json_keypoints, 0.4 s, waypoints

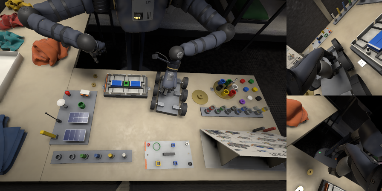R 271 -290 133, 0 0 -100, -98 19 0, 43, tips 15 18 124, 24 76 125, 7 76 125, -10 40 66, -21 39 59. L 508 57 56, 0 0 -100, -92 38 0, 18, tips 15 -31 124, 23 -64 125, 6 -64 125, -10 -40 63, -21 -39 57. Base. Camera 864 -182 744, -44 15 -89, 20 98 6
{"right": {"points": [270.7, -290.7, 253.4, 301.6, -296.5, 133.4, 239.7, -284.4, 133.5], "thumb": [14.8, 17.9, 124.0], "index": [23.9, 75.7, 125.0], "middle": [6.8, 76.2, 125.4], "ring": [-9.8, 40.4, 66.0], "little": [-21.5, 39.0, 59.4]}, "left": {"points": [507.9, 57.3, 176.0, 490.2, 64.8, 56.0, 525.5, 50.1, 56.0], "thumb": [15.3, -30.7, 124.2], "index": [23.2, -64.1, 125.3], "middle": [6.4, -63.7, 125.0], "ring": [-9.7, -40.3, 63.4], "little": [-21.1, -39.0, 57.4]}, "base": [0.0, 0.0, 0.000]}

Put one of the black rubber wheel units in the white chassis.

{"right": {"points": [270.8, -291.0, 253.6, 301.8, -296.8, 133.6, 239.8, -284.7, 133.7], "thumb": [15.0, 18.2, 124.0], "middle": [6.8, 75.7, 125.5], "little": [-21.3, 38.9, 59.5]}, "left": {"points": [508.1, 57.1, 182.6, 497.3, 61.7, 62.7, 518.6, 52.8, 62.6], "thumb": [16.2, -41.5, 121.2], "index": [23.2, -58.6, 123.3], "middle": [6.5, -57.7, 123.0], "ring": [-9.7, -40.4, 58.7], "little": [-20.6, -39.6, 54.6]}}
